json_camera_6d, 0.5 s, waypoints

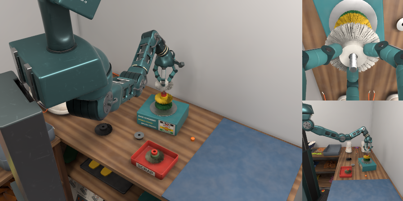R 62 -96 1479, 0 80 60, -92 23 -31, 33, tips 0 -26 152, 23 13 152, -20 12 152. Base. Camera 1839, 0 -80 -60
{"arm": {"position": [0.062, -0.096, 1.479], "rotation": [0.383, 0.557, -0.737, -0.924, 0.227, -0.308], "gripper": 0.033, "thumb": [0.000, -0.026, 0.152], "index": [0.023, 0.013, 0.152], "middle": [-0.020, 0.012, 0.152]}, "base": [0.000, 0.000, 0.000]}

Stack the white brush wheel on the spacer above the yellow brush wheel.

{"arm": {"position": [0.062, -0.062, 1.505], "rotation": [0.383, 0.558, -0.737, -0.924, 0.228, -0.307], "gripper": 0.019, "thumb": [0.000, -0.025, 0.151], "index": [0.021, 0.012, 0.151], "middle": [-0.018, 0.011, 0.151]}, "base": [0.000, 0.000, 0.000]}
